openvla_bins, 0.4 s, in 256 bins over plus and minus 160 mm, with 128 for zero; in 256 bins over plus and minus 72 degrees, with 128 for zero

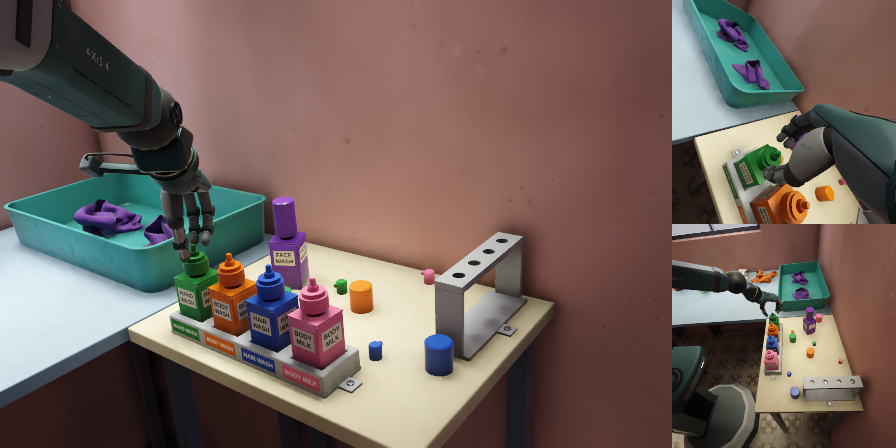R -206 28 897, 3 93 36, 17 -36 92, 41, tips 16 19 125, 23 74 125, 7 75 125. Base. Camera 1269, -7 -93 -35

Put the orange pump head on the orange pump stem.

128 127 129 128 128 128 109 128 128 128 128 128 128 128 128 128 128 128 128
